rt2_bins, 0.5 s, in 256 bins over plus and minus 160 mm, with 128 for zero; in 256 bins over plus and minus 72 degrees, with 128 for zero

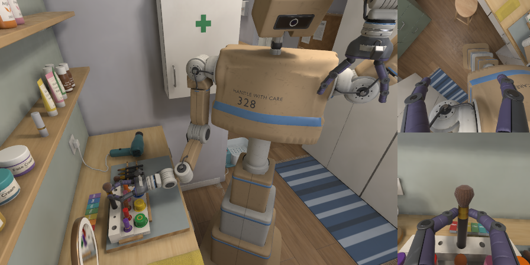R 422 -508 944, 63 -78 -6, -78 -63 1, 15, tips 0 -17 145, 0 15 146. L 169 228 1387, 0 0 -100, 0 -100 0, 126, tips 0 75 146, 0 -74 147. Base. Camera 844 52 1620, -78 -32 -54, -38 93 -1

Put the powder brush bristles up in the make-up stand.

0 128 129 108 128 128 128 254 128 128 128 128 128 128 128 128 128 128 128 128 0 128 128 128 128 128 128 128 128 128
